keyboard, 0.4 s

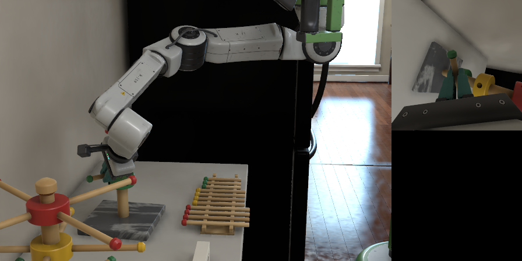R -226 496 1321, -36 69 62, -36 -72 59, 11. Base. Camera 671, 0 28 96, 100 1 0

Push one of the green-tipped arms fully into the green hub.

> a53 f32 w15 i4 q2 j3 x11
